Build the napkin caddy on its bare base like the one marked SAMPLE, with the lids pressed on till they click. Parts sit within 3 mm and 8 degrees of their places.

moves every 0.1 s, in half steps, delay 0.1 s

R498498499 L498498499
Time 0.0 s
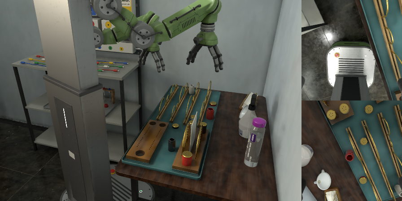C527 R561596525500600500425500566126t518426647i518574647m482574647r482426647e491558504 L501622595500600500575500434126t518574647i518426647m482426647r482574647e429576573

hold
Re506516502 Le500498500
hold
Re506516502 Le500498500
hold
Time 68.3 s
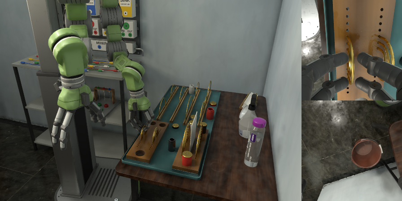C527 R450607408500600500561500579126t518426647i518574647m482574647r482426647e436568480 L493656490515599495593484467014t519517646i518487646m482487645r482514645e458593566

Lt500497500i500499501m500498501r500501501
Lt500494501m500500501r500499501
Lm500501501
Lt499498500i500501500
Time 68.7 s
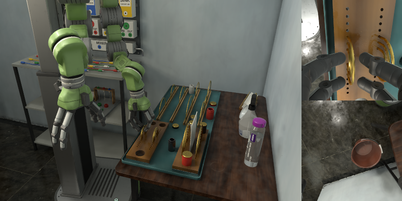C527 R450607408500600500561500579126t518426647i518574647m482574647r482426647e436568480 L493656490515599495593485467015t519516646i518484647m482484646r482516646e458593566

hold
Lm500501500
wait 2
L498478501
L501458504
L514456515
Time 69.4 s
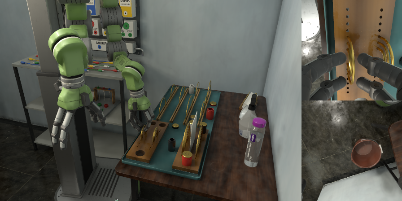C527 R450607408500600500561500579126t518426647i518574647m482574647r482426647e436568480 L493654490515599495593484467014t518515646i518485647m482485646r482515646e458592566

L531460530
L550462548
L565466561
L572470567
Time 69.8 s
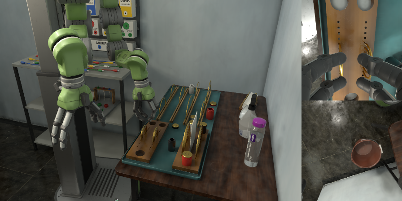C527 R450607408500600501561500579126t518426647i518574647m482574647r482426647e436568480 L499645496514599494593484467014t518515646i518485647m482485646r482515646e459593570

L576474568
L576476568
L573478570
L575482570
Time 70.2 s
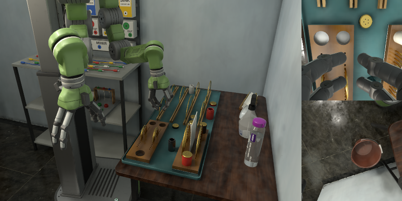C527 R450607408500600501561500579126t518426647i518574647m482574647r482426647e436568480 L516639511514599494593485467014t518515646i518485647m482485646r482515646e462593575

L575484570
L575488570
L575490570
L576492568
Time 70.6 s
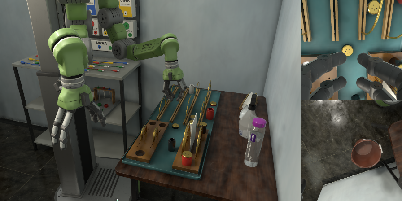C527 R450607408500600501561500579126t518426647i518574647m482574647r482426647e436568480 L533636526514599494593485467014t518515646i518485647m482485646r482515646e466592578

L575494570
L575498570
L575502570501498498500
L575508570
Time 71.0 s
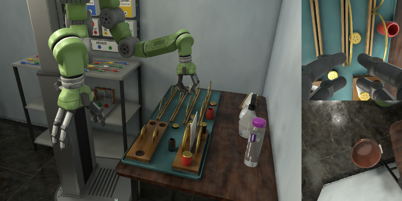C527 R450607408500600501561500579126t518426647i518574647m482574647r482426647e436568480 L550635541514599494593485467014t518515646i518485647m482485646r482515646e474590580

L573514570
L572526567
L567536564
L554552551
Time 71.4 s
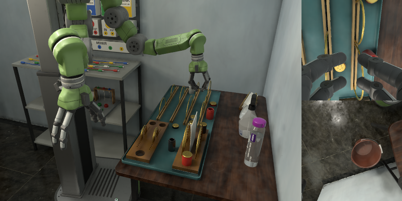C527 R450607408500600500561500579126t518426647i518574647m482574647r482426647e436568480 L566639556514599494594485468014t518515646i518485647m482485646r482515646e484587583

L539566539
L521560521
L506546508
L498524499
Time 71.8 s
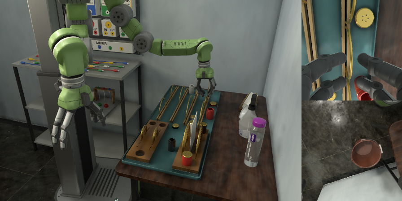C527 R450607408500600500561500579126t518426647i518574647m482574647r482426647e436568480 L576652565514599495594485468014t518515646i518485647m482485646r482515646e491585585

hold
hold
hold
L498500501t500493500i500507500m500507500r500493500
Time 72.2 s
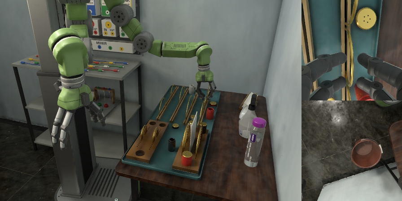C527 R450607408500600500561500579126t518426647i518574647m482574647r482426647e436568480 L576655565515599495593484468014t518515646i518485647m482485646r482515646e491585585

hold
hold
hold
Li500502499
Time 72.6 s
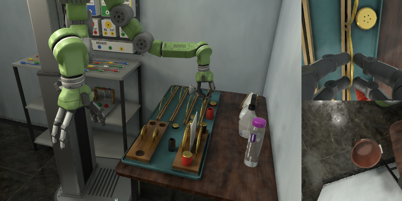C527 R450607408500600500561500579126t518426647i518574647m482574647r482426647e436568480 L576655565515599495593484468002t518509647i518491647m482491647r482509646e491585585

Lt501498500i500504499m500503499r500498500
Lt501497500i500505498m500504499r500497500
Li500506498m500505498r500496500
Lt501496499m500505499r500495500
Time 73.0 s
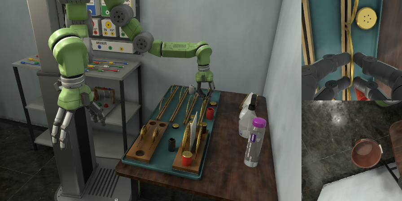C527 R450607408500600500561500579126t518426647i518574647m482574647r482426647e436568480 L575655565515599495593484468001t519508647i518491647m482492647r482509647e491585585

Lt500496498i500506498m500505498r500495499
hold
hold
L499492502
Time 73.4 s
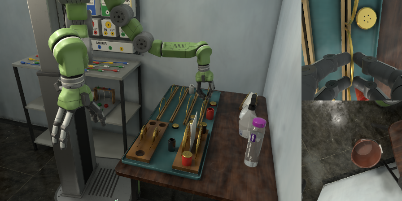C527 R450607408500600500561500579126t518426647i518574647m482574647r482426647e436568480 L575655565515599495593484468000t519508647i518492647m482492647r482508648e491585585

L499482502
L499464502
L498444501
L498426499
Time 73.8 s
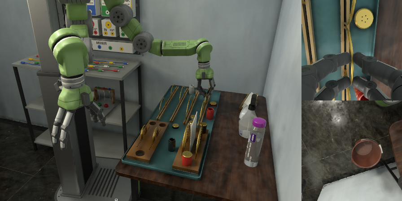C527 R450607408500600500561500579126t518426647i518574647m482574647r482426647e436568480 L576649565515599495593484468000t519508647i518492647m482492647r482508648e491585585

L495418496
L492420485
L485430473
L476444453
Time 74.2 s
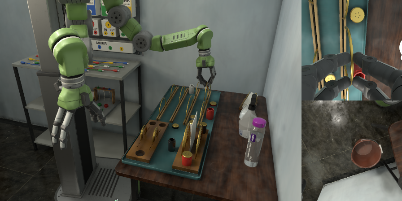C527 R450607408500600500561500579126t518426647i518574647m482574647r482426647e436568480 L574632563515599495593484468000t519508647i518492647m482492647r482508648e491584584

L467460436
L456476422
L448488414
L443498410
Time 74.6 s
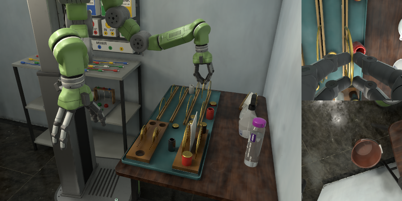C527 R450607408500600500561500579126t518426647i518574647m482574647r482426647e436568480 L567625547515599495593484468000t519508647i518492647m482492647r482508648e488583579

L441504411
L438508415
L435512416
L432516419
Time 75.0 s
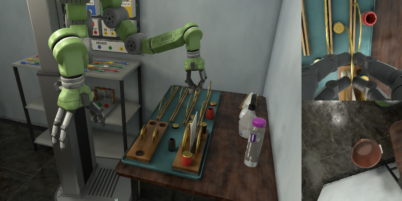C527 R450607408500600500561500579126t518426647i518574647m482574647r482426647e436568480 L554626527515599495593484468000t519508647i518492647m482492647r482508648e483584572

L430516421
L427518424
L426520426
L425524430
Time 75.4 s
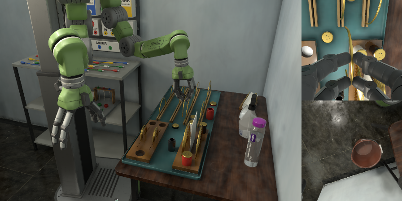C527 R450607408500600500561500579126t518426647i518574647m482574647r482426647e436568480 L538630510515599495593484468000t519508647i518492647m482492647r482508648e476586567

L424526432
L423530437
L423530442
L430534448
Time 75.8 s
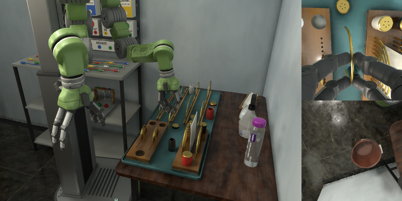C527 R450607408500600500561500579126t518426647i518574647m482574647r482426647e436568480 L522637494515599495593484468000t519508647i518492647m482492647r482508648e471586561

L440536457
L456536472
L472530483
L484520491
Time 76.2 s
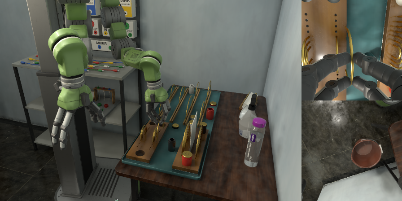C527 R450607408500600500561500579126t518426647i518574647m482574647r482426647e436568480 L510645486515599495593484468000t519508647i518492647m482492647r482508648e466587558

L494512498
L498504501
hold
hold
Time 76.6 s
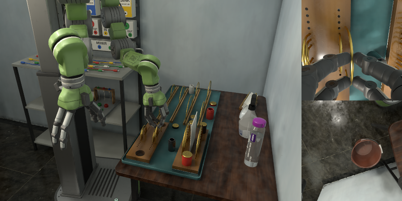C527 R450607408500600500561500579126t518426647i518574647m482574647r482426647e436568480 L509648485515599495593484468000t519508647i518492647m482492647r482508648e466587557

hold
L497498503
L493500504
L489500507498500501500
L487500509496500501500
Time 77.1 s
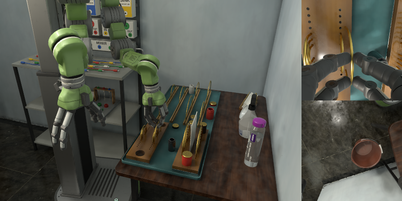C527 R450607408500600501561500579126t518426647i518574647m482574647r482426647e436568480 L508648485515599494593484468000t519508647i518492647m482492647r482508648e465587558

L489500507
L492498506498500501500
hold
hold
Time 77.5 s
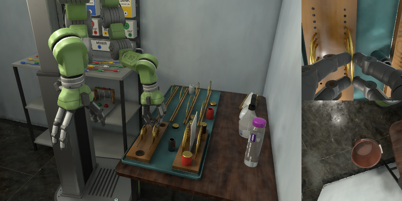C527 R450607408500600500561500579126t518426647i518574647m482574647r482426647e436568480 L506648486514599492594484468000t519508647i518492647m482492647r482508648e464588560

hold
L498502499
L496504499
L496504499
L498504499
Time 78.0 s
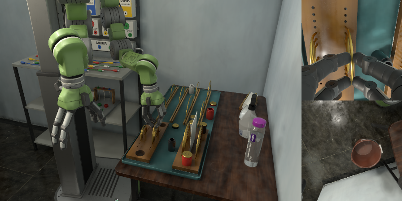C527 R450607408500600500561500579126t518426647i518574647m482574647r482426647e436568480 L506648486514599492594485469000t519508647i518492647m482492647r482508648e464588560

L500504500
hold
L498502501
hold
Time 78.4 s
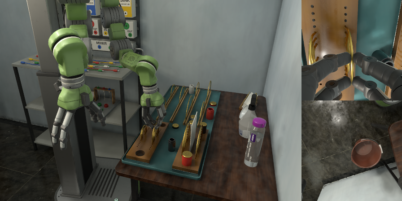C527 R450607408500600500561500579126t518426647i518574647m482574647r482426647e436568480 L506649485514599492594485468000t519508647i518492647m482492647r482508648e464588560

hold
hold
L499502504
L499508504
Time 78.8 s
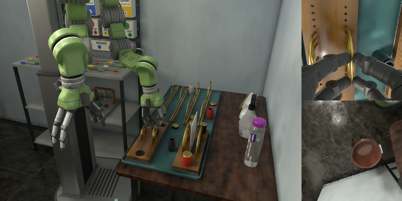C527 R450607408500600500561500579126t518426647i518574647m482574647r482426647e436568480 L506650485514599492594485468000t519508647i518492647m482492647r482508648e464588560

L499514504
L498512501
L498506501
hold
